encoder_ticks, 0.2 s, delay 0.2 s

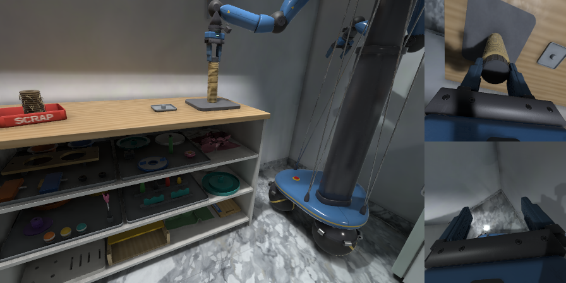R joints -32 -15 133 -15 -83 -158, 421 -67 1065, 61 8 -79, 14 -99 0, 94. L joints 99 30 74 0 -104 -60, -1 741 1006, 0 0 -100, -63 78 0, 47. Torso joints 822. Base. Camera -1140 669 996, 93 5 -37, 7 -100 4
1681,1881,3556,1880,1108,245,94,3171,2390,2885,2047,870,1370,47,822,0,0,2048

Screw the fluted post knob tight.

1682,1880,3556,1880,1108,245,94,3172,2390,2886,2048,869,798,36,822,0,0,2048
